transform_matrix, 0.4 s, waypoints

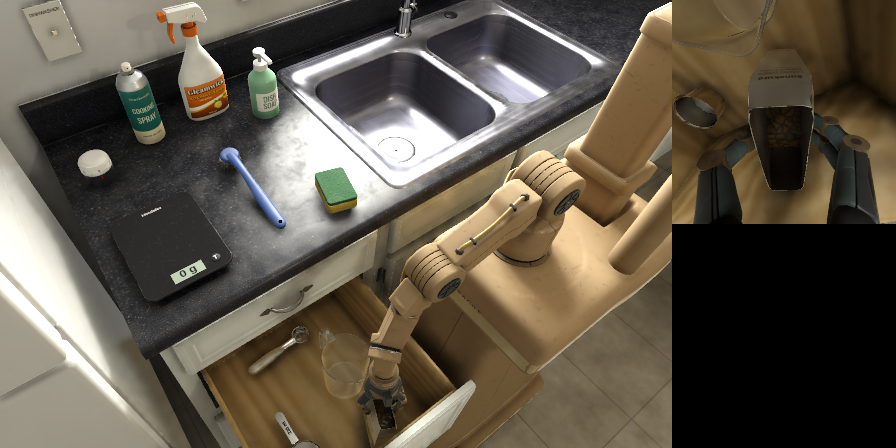R 363 19 156, 6 15 -99, -91 40 0, 42, tips 0 -29 122, 10 28 123, -10 28 123. Camera 656 240 1224, -37 -51 -78, -82 58 1
matrix: -0.400 -0.915 0.063 0.363 -0.903 0.404 0.146 0.019 -0.158 0.002 -0.987 0.156; gripper: 0.042; thumb: 0.000 -0.029 0.122; index: 0.010 0.028 0.123; middle: -0.010 0.028 0.123

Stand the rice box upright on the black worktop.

matrix: -0.399 -0.915 0.064 0.364 -0.903 0.404 0.146 0.019 -0.159 0.001 -0.987 0.257; gripper: 0.028; thumb: 0.000 -0.015 0.119; index: 0.010 0.017 0.121; middle: -0.010 0.017 0.121
